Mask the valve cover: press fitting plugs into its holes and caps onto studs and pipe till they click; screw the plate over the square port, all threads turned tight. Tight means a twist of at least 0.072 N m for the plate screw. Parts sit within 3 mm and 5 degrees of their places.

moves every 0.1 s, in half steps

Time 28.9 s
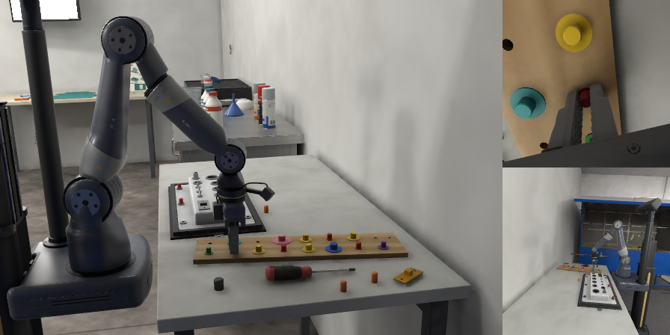C515 R487629535500600500516500401011e435505535

hold
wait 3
R500486500
R499472502
R489456514
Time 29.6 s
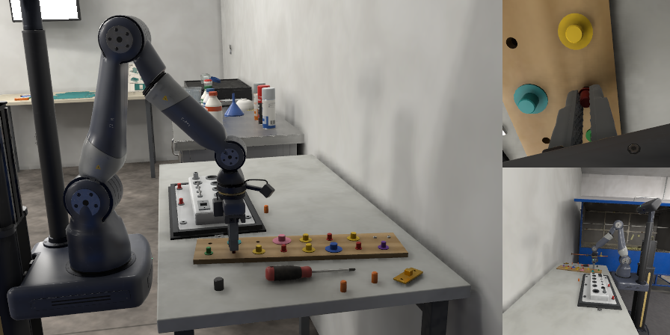C515 R487627535500600500516500401010e432504535

R475448533
R457456557
R442472574
R436484582
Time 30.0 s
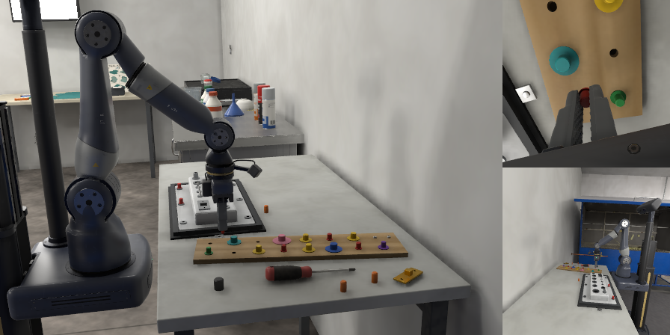C515 R481618544500600500516500401010e418501537

R436490582
R435492584
R434492586
R435494584
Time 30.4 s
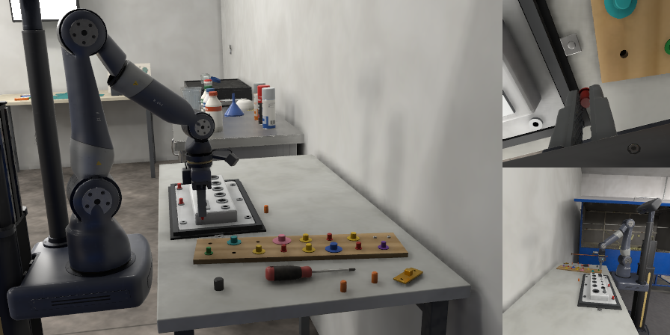C515 R465615564501600500516500401010e409501536

R436496582
R441502576
R450510567499500502500
R469520541
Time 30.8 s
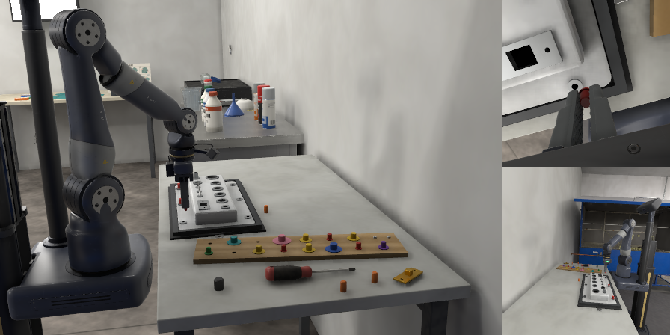C515 R452616581500600499516499401010e408501537

R487524518502500501500
R496516503
hold
hold
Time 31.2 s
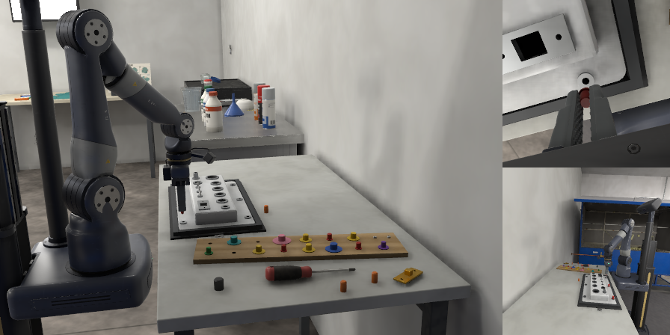C515 R451619583500600500516500401010e410501539

hold
hold
hold
R503500499
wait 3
R500510500
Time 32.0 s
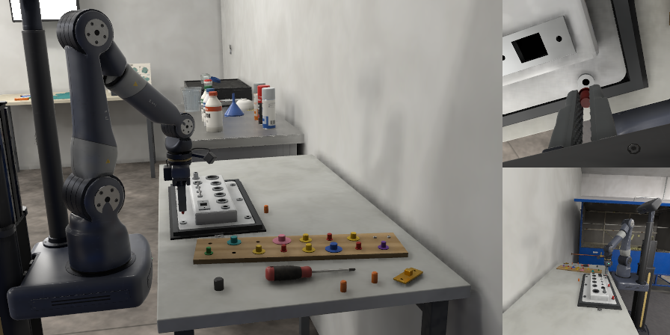C515 R451619583500600500516500401010e410501539

R498522499
R498528499
R499530497
R501530498
